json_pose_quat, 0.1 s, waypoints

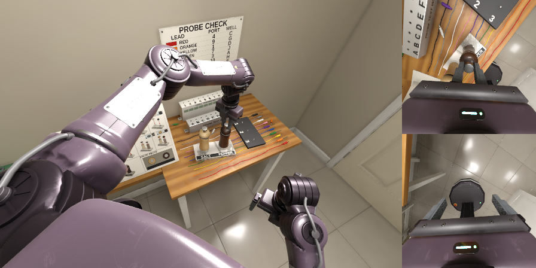R 371 -57 165, 0 0 -100, 0 -100 0, 110. L 640 243 185, 0 -1 -100, -17 -99 1, 23. Base. Head 33 49. Camera 121 43 756, 54 36 -76, 55 -84 0
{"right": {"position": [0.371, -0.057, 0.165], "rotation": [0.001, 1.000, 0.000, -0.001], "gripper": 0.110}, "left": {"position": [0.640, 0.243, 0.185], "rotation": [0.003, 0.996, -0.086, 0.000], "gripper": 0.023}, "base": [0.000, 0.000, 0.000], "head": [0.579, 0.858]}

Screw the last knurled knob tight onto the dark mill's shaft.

{"right": {"position": [0.371, -0.056, 0.165], "rotation": [0.000, 1.000, 0.000, -0.001]}, "left": {"position": [0.641, 0.243, 0.184], "rotation": [0.002, 0.914, -0.405, 0.001], "gripper": 0.015}, "head": [0.571, 0.861]}
